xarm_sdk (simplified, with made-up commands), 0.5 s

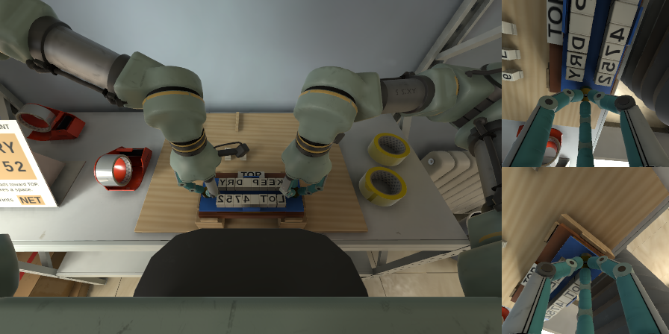R 334 -106 1005, -1 0 -100, -99 -15 0, 9, tips 0 -13 146, 11 6 146, -11 6 147. L 335 105 1006, 0 0 -100, -77 -64 1, 10, tips 0 13 147, 11 -6 147, -11 -6 147. Base. Head 0 54. Camera 99 0 1417, 58 0 -81, 0 -100 0
right.set_servo_cartesian([334.0, -105.5, 1004.7, 179.7, 0.3, -81.3])
right.set_gripper_position(54)
right.move_thumb(0.0, -12.9, 146.5)
right.move_index(10.7, 6.3, 146.5)
right.move_middle(-10.8, 5.9, 146.9)
left.set_servo_cartesian([335.2, 104.5, 1005.6, 179.7, -0.1, -50.4])
left.set_gripper_position(57)
left.move_thumb(0.0, 12.8, 146.5)
left.move_index(11.0, -6.3, 146.6)
left.move_middle(-11.1, -6.5, 146.7)
base.move(0.0, 0.0, 0.0)
head.move(0.0, 54.1)

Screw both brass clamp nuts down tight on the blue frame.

right.set_servo_cartesian([332.8, -104.9, 985.7, 179.8, 0.1, -62.6])
right.set_gripper_position(56)
right.move_thumb(0.0, -12.2, 147.1)
right.move_index(11.1, 6.7, 147.1)
right.move_middle(-10.5, 5.9, 146.9)
left.set_servo_cartesian([333.9, 104.3, 986.8, 179.9, -0.2, -31.6])
left.set_gripper_position(56)
left.move_thumb(0.0, 13.3, 146.7)
left.move_index(10.6, -6.2, 146.5)
left.move_middle(-11.0, -7.1, 146.6)
base.move(0.0, 0.1, 0.0)
